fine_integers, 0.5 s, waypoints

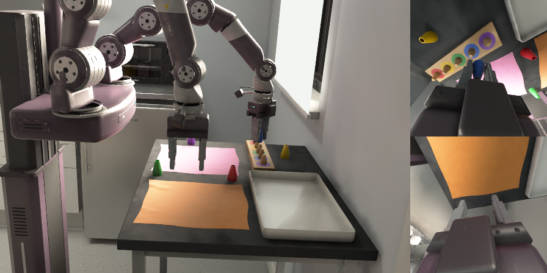R 334 -244 1005, 1 0 -100, 100 0 1, 59. L 553 136 965, -1 -1 -100, -68 -73 1, 29. Base. Camera 376 -1165 1373, 0 95 -31, 100 2 5
33415,-24381,100531,22200,22148,38,5900,55290,13641,96470,29110,-11514,-98,2873,0,0,0

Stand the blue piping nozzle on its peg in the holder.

33397,-24479,100534,22209,22156,32,5900,57127,14633,94839,29137,-11685,65,0,13,2,7
